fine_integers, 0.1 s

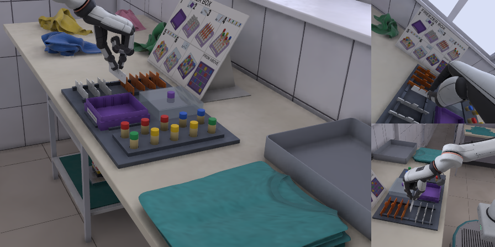R 635 230 971, 9 -1 -100, 99 -6 9, 0, tips 21 58 176, 24 76 178, 9 62 94, -14 58 83, -30 58 75. Base. Camera 138 -1096 1460, 44 79 -43, 88 -47 5
63509,23048,97052,22402,21068,879,0,2139,5817,17616,2375,7601,17790,891,6232,9397,-1366,5761,8350,-3048,5823,7548,0,0,0

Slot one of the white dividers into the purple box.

62886,18022,97569,22225,20928,620,0,2229,7010,17264,2519,6548,17438,891,6232,8997,-1368,5840,8092,-3048,5923,7248,7,16,6
